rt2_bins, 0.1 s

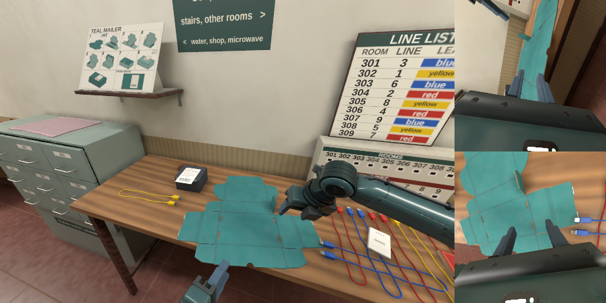R 480 -202 940, 39 15 -91, -10 -98 -20, 60. L 354 8 871, 86 -47 -20, -22 3 -98, 26. Base. Head 0 27. Camera 121 0 1335, 89 0 -45, 0 -100 0

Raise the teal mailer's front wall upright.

0 126 129 129 126 125 142 208 131 122 118 128 117 128 194 128 128 128 128 128
